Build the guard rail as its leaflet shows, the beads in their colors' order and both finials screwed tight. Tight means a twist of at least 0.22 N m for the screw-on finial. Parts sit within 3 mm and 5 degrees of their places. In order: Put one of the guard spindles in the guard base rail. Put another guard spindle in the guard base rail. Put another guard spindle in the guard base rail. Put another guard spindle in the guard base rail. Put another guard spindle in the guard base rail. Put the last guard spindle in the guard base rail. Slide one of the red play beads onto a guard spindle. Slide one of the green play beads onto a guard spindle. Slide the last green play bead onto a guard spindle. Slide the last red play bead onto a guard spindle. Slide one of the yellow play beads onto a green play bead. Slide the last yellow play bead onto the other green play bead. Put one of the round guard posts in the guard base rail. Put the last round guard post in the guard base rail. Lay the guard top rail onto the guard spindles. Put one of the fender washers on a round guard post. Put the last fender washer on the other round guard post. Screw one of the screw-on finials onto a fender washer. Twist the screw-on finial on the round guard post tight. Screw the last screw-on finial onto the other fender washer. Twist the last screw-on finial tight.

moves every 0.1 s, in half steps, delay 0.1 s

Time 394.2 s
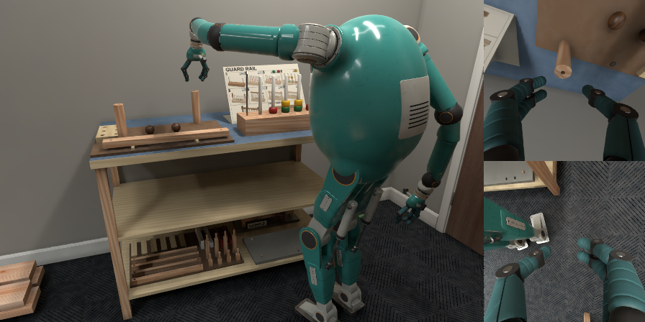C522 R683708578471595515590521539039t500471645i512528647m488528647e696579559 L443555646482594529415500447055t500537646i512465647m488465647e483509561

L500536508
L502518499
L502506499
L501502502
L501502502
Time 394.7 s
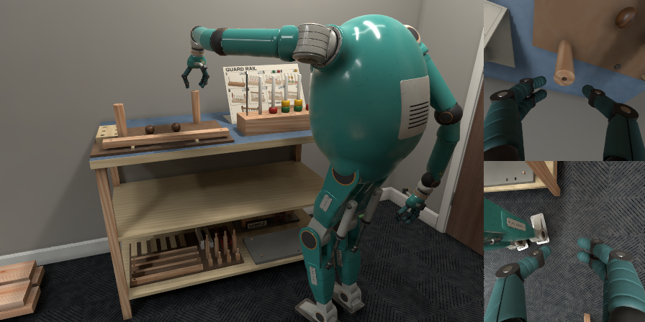C522 R683708578471595515590521539039t500471645i512528647m488528647e696579559 L443560647481594529416500446055t500537646i512465647m488465647e484511562

hold
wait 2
L500512500500498500500
L500526500
L500546500
L500556500
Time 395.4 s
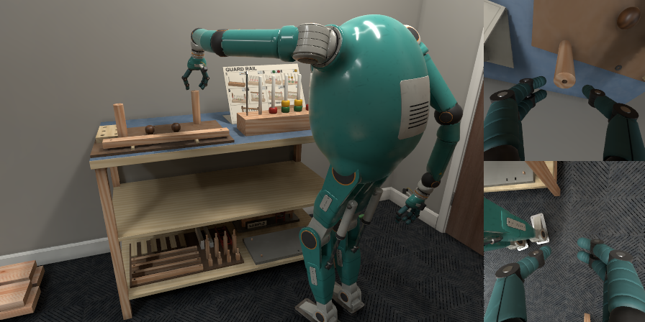C522 R683708578471595515590521539039t500471645i512528647m488528647e696579559 L443566647481594529416500446055t500537646i512465647m488465647e484514562

L500556500
L499548498
L499532498
L500518500
hold
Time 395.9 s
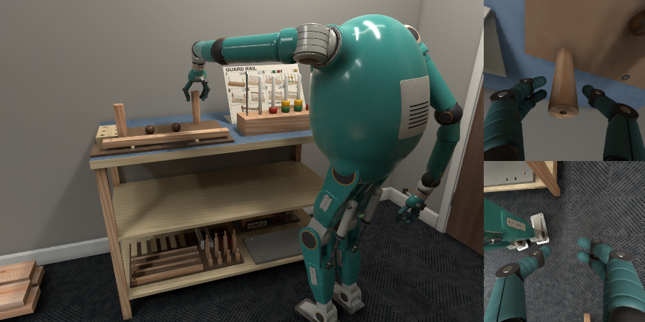C522 R683708578471595515590521539039t500471645i512528647m488528647e696579559 L443576647481594529416500446055t500537646i512465647m488465647e484520562

hold
L500502500t500495500i500504500m500504500
Li500505500m500505500
Lt500495500i500505500m500505500
Lt500494500i500505500m500505500
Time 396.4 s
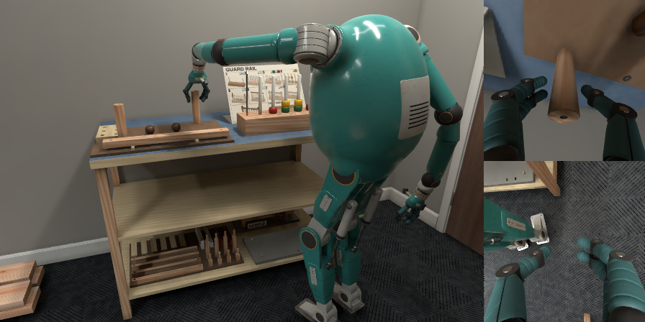C522 R683708578471595515590521539039t500471645i512528647m488528647e696579559 L443577647481594529416500446047t500532646i512468647m488468647e484520562

Lt500494500i500505500m500505500
Lt500494500i500505500m500505500
Lt500494500i500506500m500505500
Lt500494500i500506500m500505500
Lt500494500i500506500m500505500
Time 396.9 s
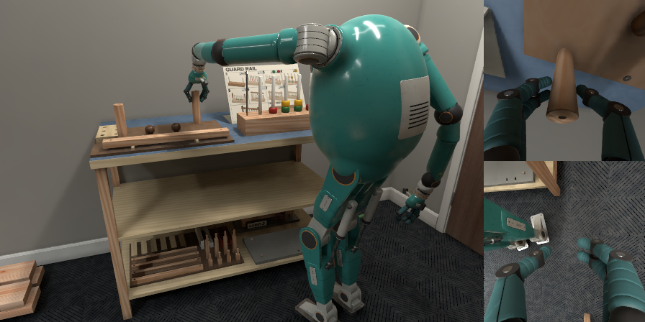C522 R683708578471595515590521539039t500471645i512528647m488528647e696579559 L443577647481594529416500446033t500525646i512475647m488475647e484520562

Lt500499500i500501500m500505500
Lt500494498i500504499m500504499
Lt500489496i500508497m500507498
Lt500484494i500511496m500509496
hold
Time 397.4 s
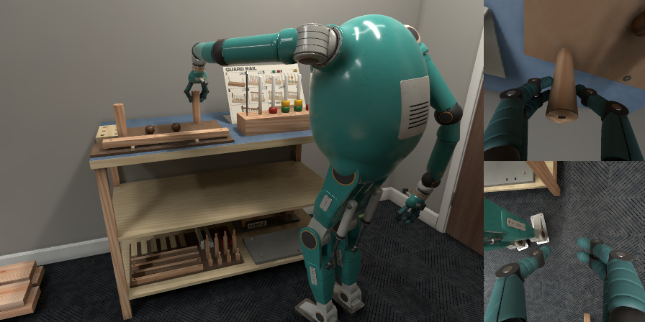C522 R683708578471595515590521539039t500471645i512528647m488528647e696579559 L443577647481594529416500446030t500523646i512476647m488477647e484520562

Li500512497m500510497
hold
hold
L500486500
L502472499500504500500
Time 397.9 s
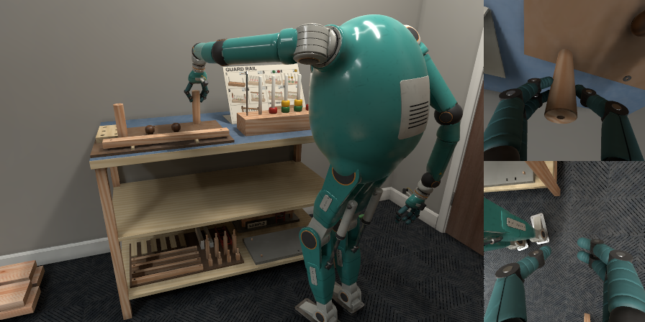C522 R683708578471595515590521539039t500471645i512528647m488528647e696579559 L443576647481594529416500446029t500523645i512476647m488477646e484520562

L517454502500518500500
L540444502500530500500
L569434503500534500500e482466472
L594432503498534501500
L611432504498530501500
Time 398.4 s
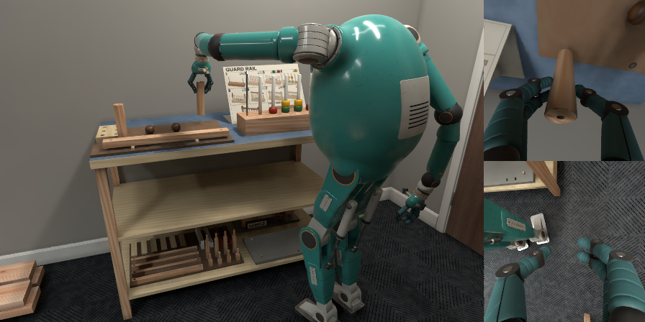C522 R683708578471595516590521539039t500471645i512528647m488528647e696579559 L457561648488594533405499468029t500523645i512476647m488477646e481512556

L617438507499524498500
L617442507499522498500
L621444506499520498500
L621446506499518498500e511468518
L622446508499518498500
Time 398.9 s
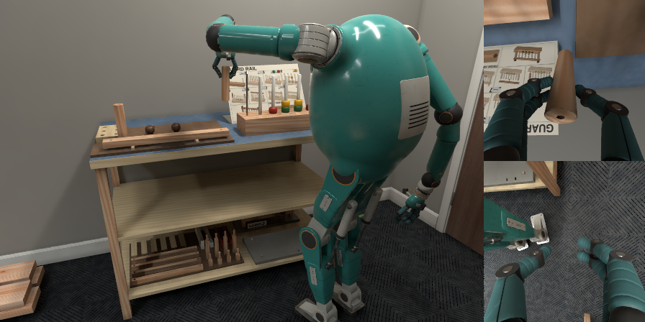C522 R683708578471595515590521539039t500471645i512528647m488528647e696579559 L486547649494594534401499486029t500523645i512476647m488477646e481505557

L622448508499516498500
L621448506500516500500
L621450506500520500500
L623452505499524498500
L624450507499524498500
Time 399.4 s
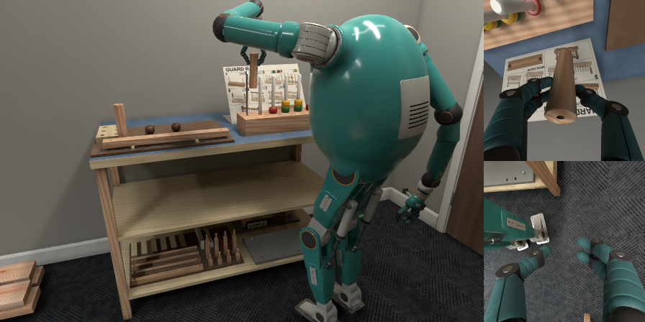C522 R683708578471595515590521539039t500471645i512528647m488528647e696579559 L520533651500594534400499503029t500523645i512476647m488477646e489498567

L622450508500524500500e549462547
L622450508500522500500
L621452506499520498500
L623452505499518498500
L623452505500516500500
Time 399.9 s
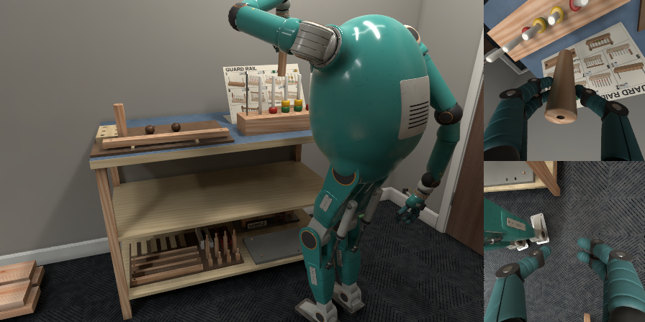C522 R683708578471595515590521539039t500471645i512528647m488528647e696579559 L557518652508594533403500525029t500523645i512476647m488477646e505488580

L624454507500518500500
L624456507500518500500
L624458507500520500500e594462529
L626460507502524499500
L626466507502528499500
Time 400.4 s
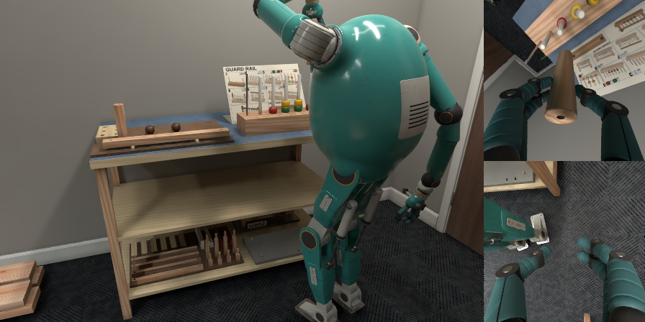C522 R683708578471595515590521539039t500471645i512528647m488528647e696579559 L587508654513594531408499540029t500523645i512476647m488477646e531479590

L619476506499532498500
L596494504499536498500
L569510505502538499500
L534520504502526499500
L511520501502512499500
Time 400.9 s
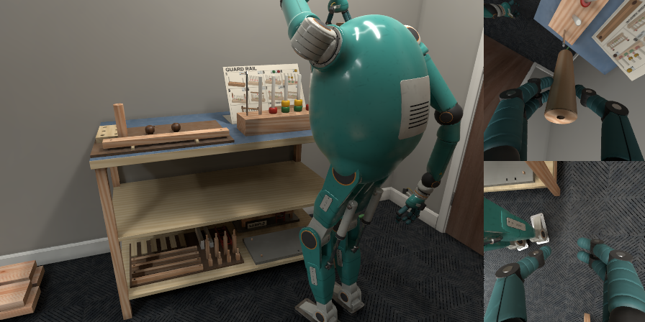C522 R683708578471595515590521539039t500471645i512528647m488528647e696579559 L613505655522594525425500566029t500523645i512476647m488477646e550479593

L500514500
hold
hold
hold
hold
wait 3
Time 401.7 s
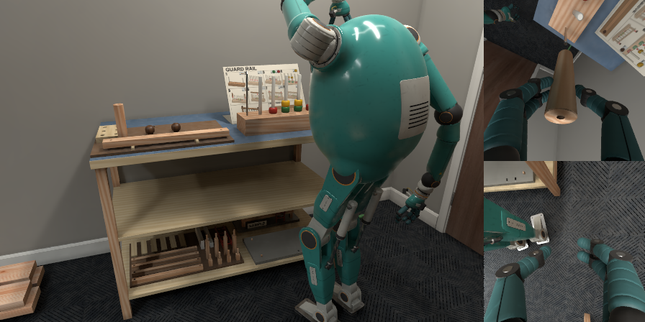C522 R683708578471595515590521539039t500471645i512528647m488528647e696579559 L614508655523594525427499568029t500523645i512476647m488477646e549480594

L500500500
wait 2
L498502499
L495504495498500501500
L492504494
L492504492498500499500
L492506494
L492506494498500501500
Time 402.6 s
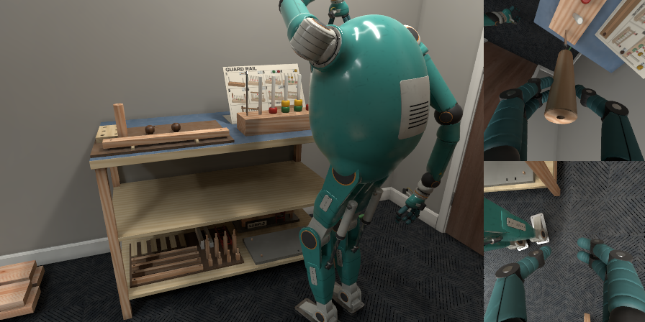C522 R683708578471595515590521539039t500471645i512528647m488528647e696579559 L612509654523594524427501568029t500523645i512476647m488477646e546481594

L492504494498500501500
L492504494
L492504494498500501500
L494504493498500501500
L494506493498500499500t500487496i500513496
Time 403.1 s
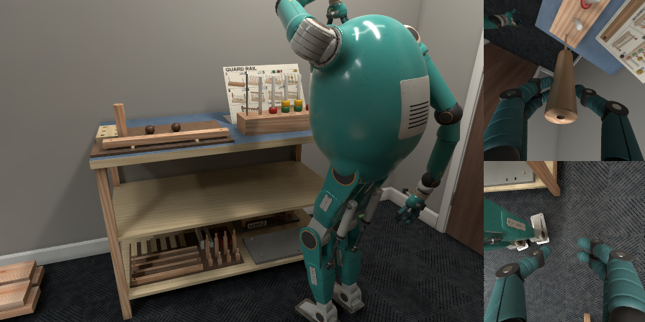C522 R683708578471595515590521539039t500471645i512528647m488528647e696579559 L610511652523595523427501568029t500523645i512476647m488477646e543482594

L495508497e491500498
L498510501498500501500
L500510500
L500514500
L500510500
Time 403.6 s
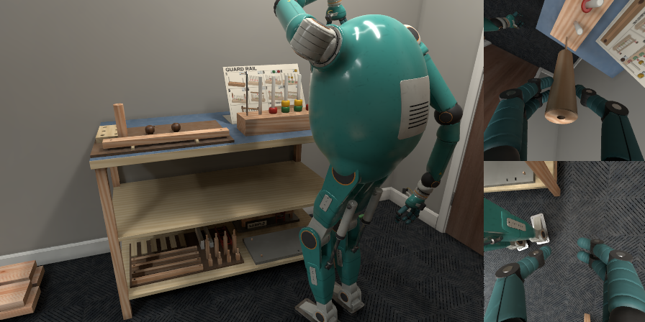C522 R683708578471595515590521539039t500471645i512528647m488528647e696579559 L609514651523595521427502568029t500523645i512476647m488477646e542483594

L500510500
L500512500
L500512500
L500510500
L500500500
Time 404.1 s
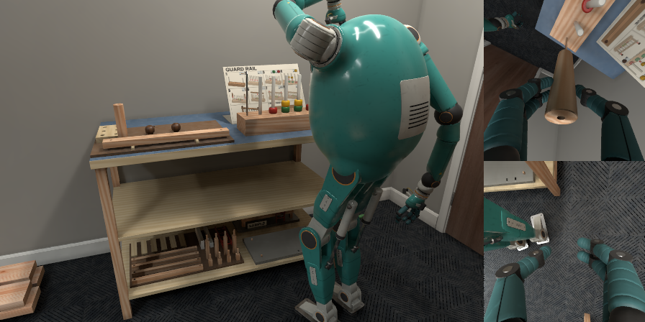C522 R683708578471595515590521539039t500471645i512528647m488528647e696579559 L609516651523595522427502568029t500523645i512476647m488477646e541485594

L501498502
hold
hold
hold
hold
hold
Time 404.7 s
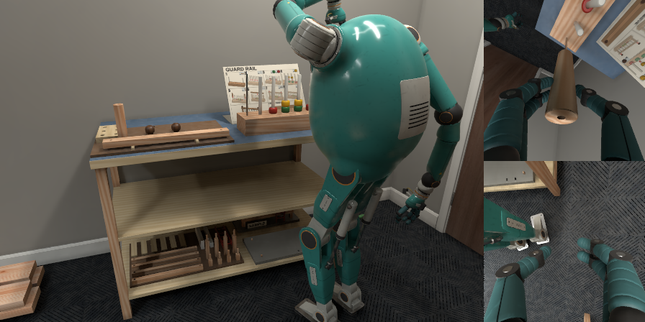C522 R683708578471595515590521539039t500471645i512528647m488528647e696579559 L609515651523595521427502568029t500523645i512476647m488477646e541485594

L498502501
L498504501
L499504498
L503502497
L502500501
L499502504
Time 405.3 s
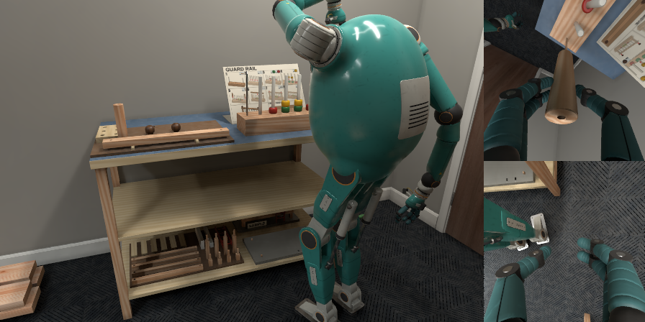C522 R683708578471595515590521539039t500471645i512528647m488528647e696579559 L610516652523595521427502568029t500523645i512476647m488477646e541485594

L496504501
L499504496
L503502497
L502502501
L499504502
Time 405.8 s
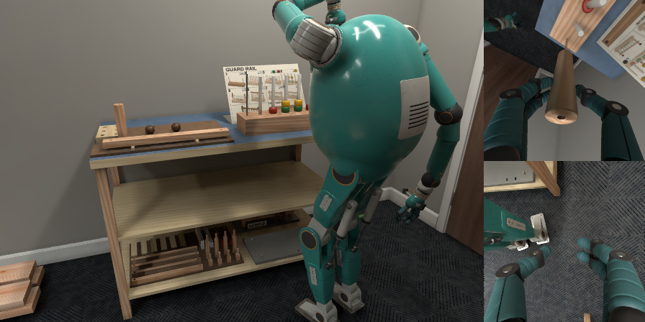C522 R683708578471595515590521539039t500471645i512528647m488528647e696579559 L610517651523595521427502568029t500523645i512476647m488477646e541486595

L496504501
L498504501
hold
hold
hold
L501512498
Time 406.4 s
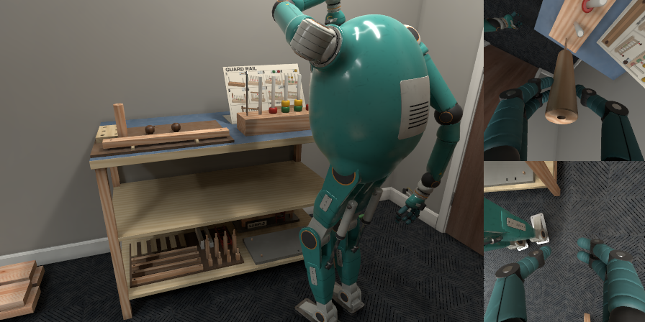C522 R683708578471595515590521539039t500471645i512528647m488528647e696579559 L609518652523595521427502568029t500523646i512476647m488477646e541486595

L501528498
L502550499499500498500
L502566499
L500578500
L500580500
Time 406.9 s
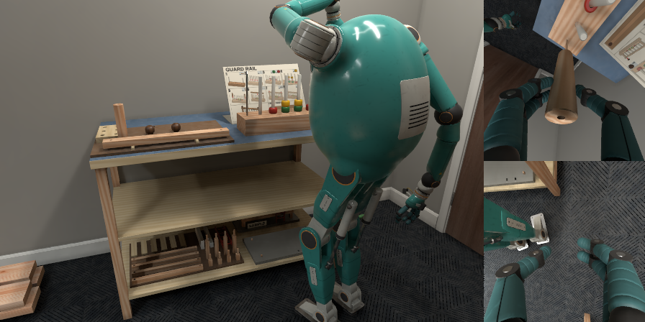C522 R683708578471595515590521539039t500471645i512528647m488528647e696579559 L610530651524595521427503568029t500523645i512476647m488477646e537495596

L501582498
L501582498e488540503
L500578500
L500574500
L500560500
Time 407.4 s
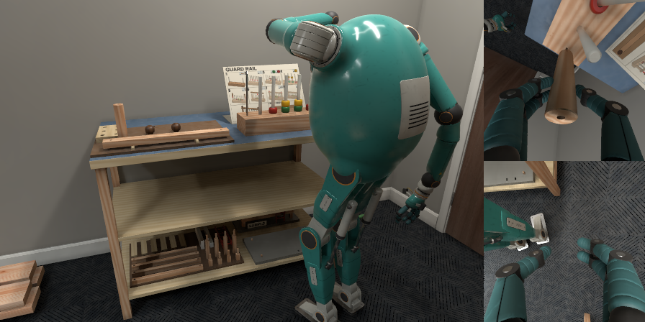C522 R683708578471595515590521539039t500471645i512528647m488528647e696579559 L610552651524595521427503568029t500523645i512476647m488477646e534507597

L499542498
L499526498
L500516500
L500508500
hold
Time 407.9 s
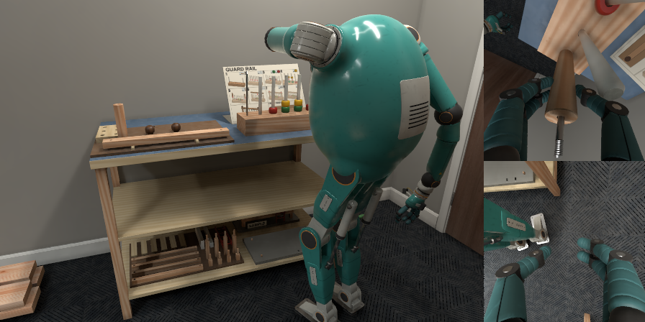C522 R683708578471595515590521539039t500471645i512528647m488528647e696579559 L610561651524595521427503568029t500523645i512476647m488477646e534511597

L500500500
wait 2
Lt500493498i500506498m500505499
Lt500501500i500501500m500501500
Lt500502500i500499500m500499500
Lt500503500i500497500m500497500
Lt500503500i500496500m500496500
Lt500506500i500494500m500493500
Li500496500m500495500
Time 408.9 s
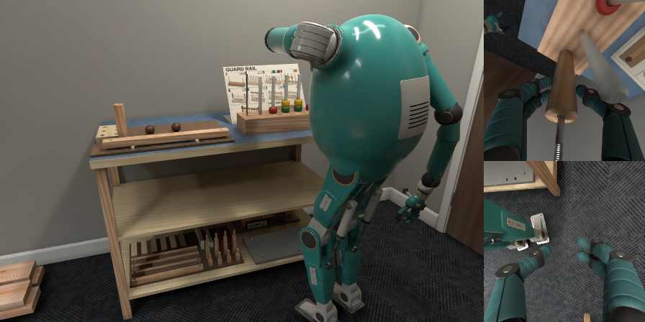C522 R683708578471595515590521539039t500471645i512528647m488528647e696579559 L610562651524595521427503568037t500527646i512473647m488474647e534511597

hold
hold
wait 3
L500492500
L500476500
L500450500t500505500i500495500m500495500
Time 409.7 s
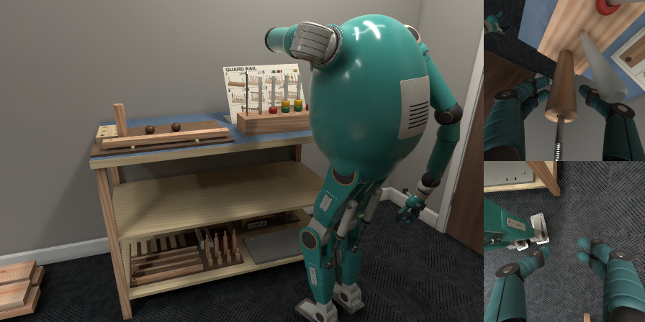C522 R683708578471595515590521539039t500471645i512528647m488528647e696579559 L610560651524595521427503568045t500532646i512470647m488470647e534510597

L500424500
L495400495501476502500e505432495
L482388486499436502500e503412489
L458392472499410502500e489410480
L429416458499404502500i500499500m500499500e466426474
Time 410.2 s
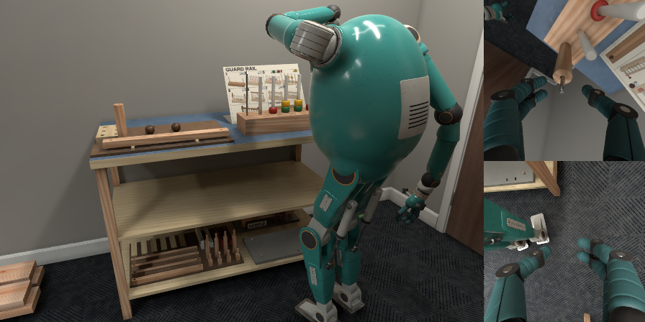C522 R683708578471594515590521539039t500471645i512528647m488528647e696579559 L605533648513595528406502535054t500536646i512465647m488465647e534491595

L406442448499410502500e446444467
L394466441499420502500e432460462
L388484436501430502500
L386500436498438501500
L386508436498444501500
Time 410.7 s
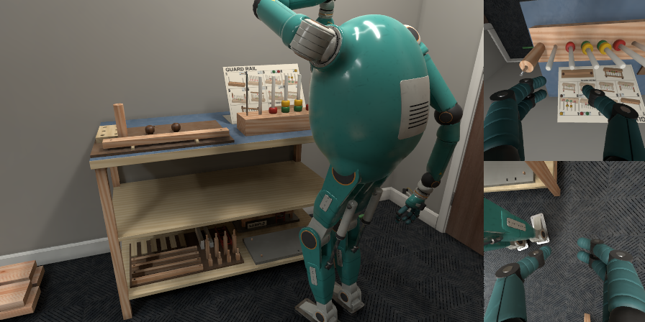C522 R683708578471595515590521539039t500471645i512528647m488528647e696579559 L576524633491595530407502464055t500536646i512465647m488465647e515482584

L386514436497450503500e421496442
L386518436497454503500e423478427
L386522436498456501500e426482420
L389526438498454501500e428502422
L389526438498450501500e436510421
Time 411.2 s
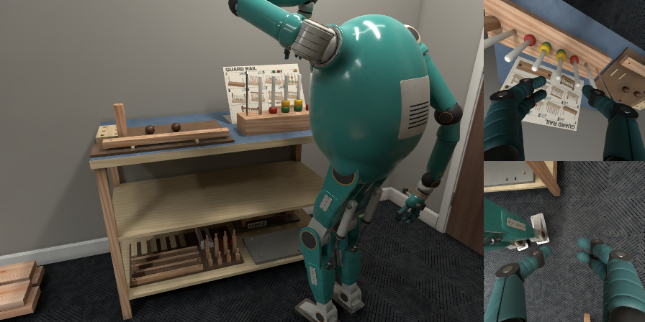C522 R683708578471595515590521539039t500471645i512528647m488528647e696579559 L546529615478595522431501428055t500536646i512465647m488465647e494480565

L387524440499448502500
L387528438497446503500
L389526438499446502500
L389524440498446501500
L389524440498446501500
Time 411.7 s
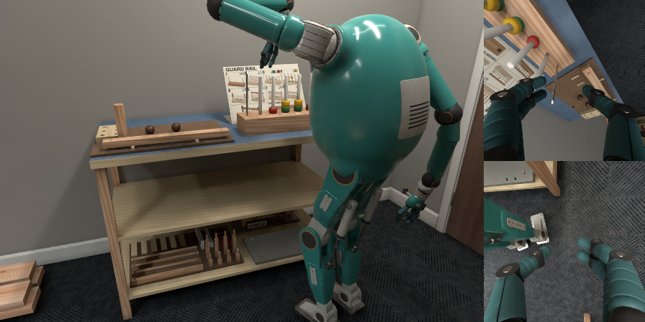C522 R683708578471595515590521539039t500471645i512528647m488528647e696579559 L515536599470595508474500403055t500536646i512465647m488465647e480484541

L389526440499444502500
L387526438499444502500
L387526440499446502500e488510414
L389526440499446502500
L389524440501446502500
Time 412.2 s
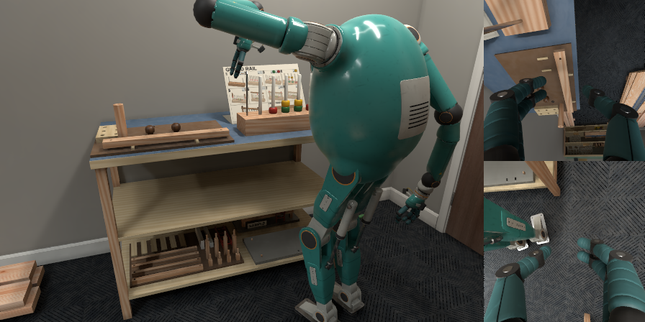C522 R683708578471595515590521539039t500471645i512528647m488528647e696579559 L487543583469595493521499402055t500536646i512465647m488465647e475489518

L387526438501446502500
L387524438499446502500
L389524440499448502500
L390524442499448504500
L402522447501452504500
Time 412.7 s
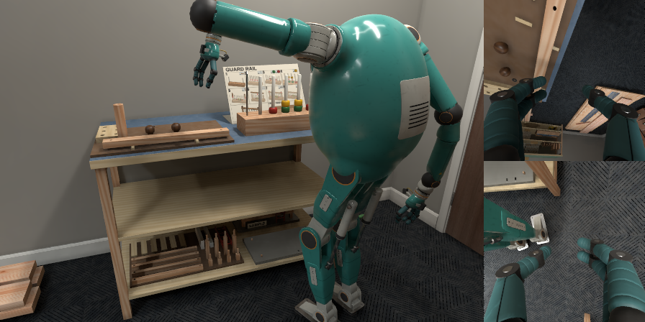C522 R683708578471595515590521539039t500471645i512528647m488528647e696579559 L457549567476594478566499425055t500536646i512465647m488465647e475493505

L419518457501460502500e500504492
L442514469501474502500e499500498
L467506484499486502500
L485502491501494502500
L496502499500498500500
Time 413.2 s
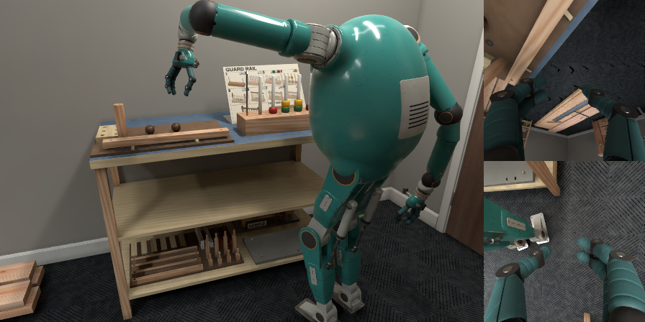C522 R683708578471595515590521539039t500471645i512528647m488528647e696579559 L440553558482594472584500445055t500536646i512465647m488465647e475494503

hold
hold
hold
B501501500
B502504498
B504509496
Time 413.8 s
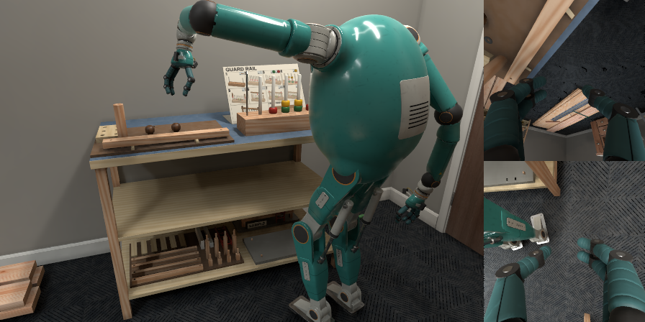C522 R682708578471595515590521539039t500471645i512528647m488528647e695579559 L440553558482594472584500446055t500536646i512465647m488465647e474494504

B506514494
B509519493
B511523491
B513527490
B514530489
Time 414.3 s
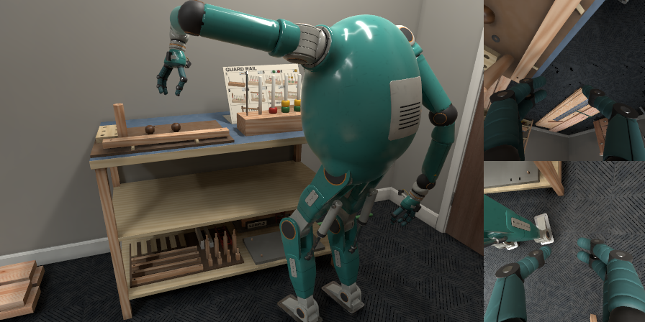C522 R673708573472595516591521536039t500471645i512528647m488528647e684579554 L430553560481594472582500443055t500536646i512465647m488465647e461494505

L498500499 B515532488
B516534486
B517536486
B518537486
B518537485
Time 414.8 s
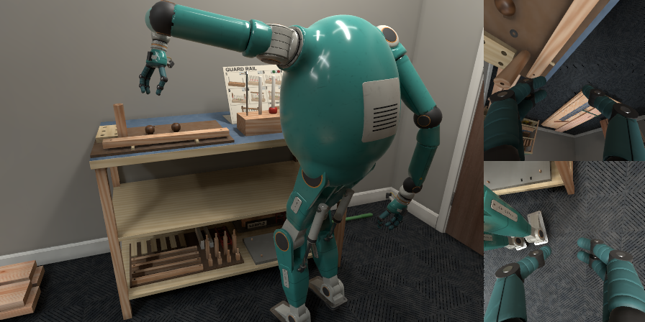C522 R652708565473595518593521532039t500471645i512528647m488528647e664579546 L409553565480594473579500439055t500536646i512465647m488465647e438494508

B518537485
B517535486
B516534487
B515532488
B514529489
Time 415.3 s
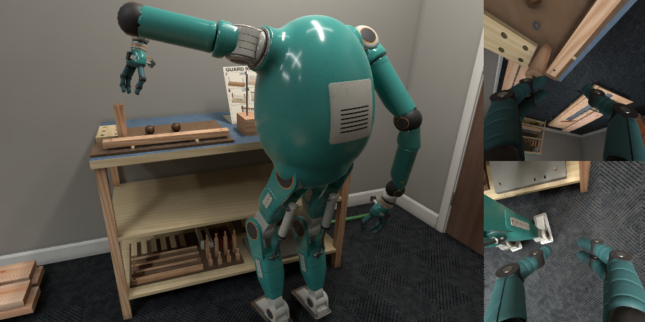C522 R632708559474595519594521527039t500471645i512528647m488528647e643579539 L389553571478594474576500435055t500536646i512465647m488465647e416494513

B512525490
B510521491
B508518493
B506513495
B504508497
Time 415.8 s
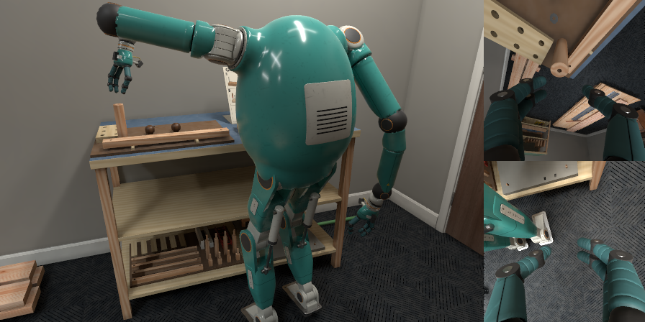C522 R621708555474595520595521524039t500471645i512528647m488528647e630579535 L378553575478594475574500433055t500536646i512465647m488465647e403494516

hold
hold
hold
hold
hold
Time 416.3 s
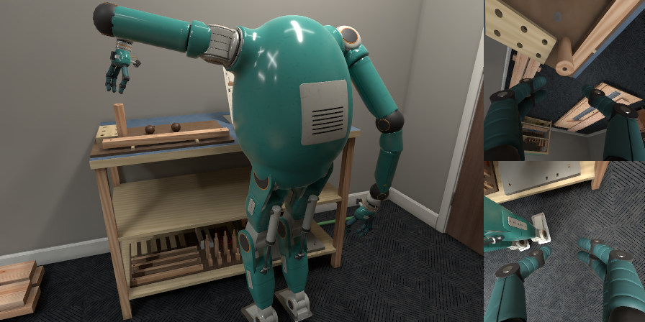C522 R620708555474595520595521524039t500471645i512528647m488528647e630579535 L377553575477594475574500433055t500536646i512465647m488465647e402494516

L498520501
L500536500
L502536499
L501526502501500502500
L500516500
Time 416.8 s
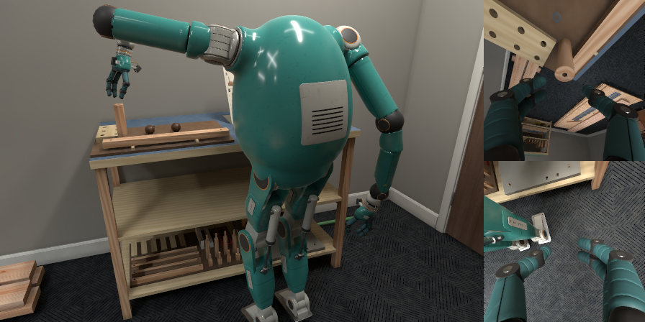C522 R620708555474595520595521524039t500471645i512528647m488528647e630579535 L377559575477594475574500433055t500536646i512465647m488465647e402496517

L500506500
hold
hold
hold
L502512499
L501526498
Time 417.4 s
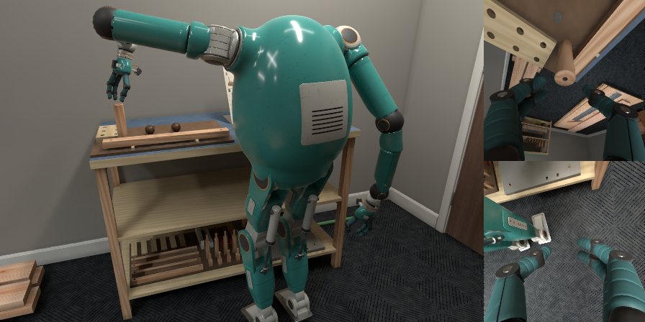C522 R620708555474595520595521524039t500471645i512528647m488528647e630579535 L377562575477594475574500433055t500536646i512465647m488465647e402496517

L501544498
L501556498
L502558499
L500548500
L500532500502500499500
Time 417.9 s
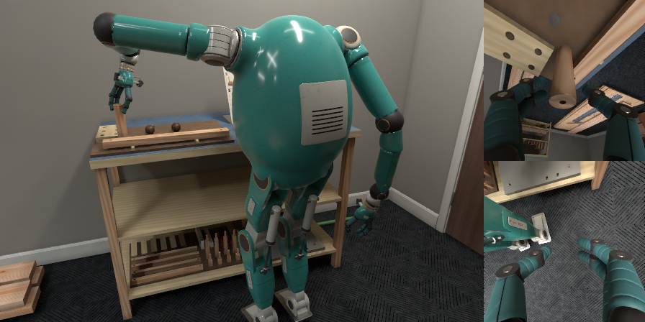C522 R620708555474595520595521524039t500471645i512528647m488528647e630579535 L377575575477594475574500433055t500536646i512465647m488465647e401501518

L500518500
L500508500
hold
hold
Lt500495500i500504500m500504500
Li500505500m500505500
